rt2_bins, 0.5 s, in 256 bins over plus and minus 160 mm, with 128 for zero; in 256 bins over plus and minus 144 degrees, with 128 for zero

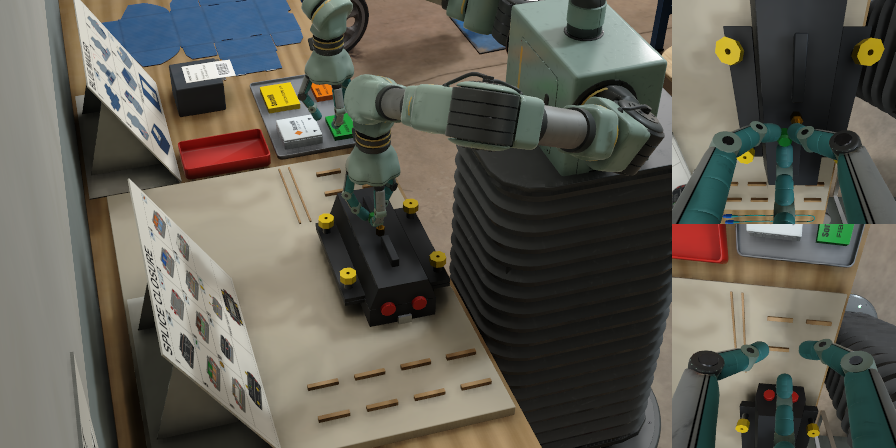R 429 -235 167, 0 0 -100, -91 42 0, 36, tips 0 -26 146, 23 13 146, -22 14 147. L 437 85 156, 1 0 -100, -87 -49 -1, 10, tips 0 13 146, 11 -6 145, -12 -6 145. Base. Camera 845 1470 1291, -19 -76 -62, -97 26 -2

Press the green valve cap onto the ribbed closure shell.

0 128 128 128 128 128 128 190 128 128 128 128 128 128 128 128 128 121 128 130 128 128 128 255 128 128 128 128 128 128 128 128 128 128 128 128
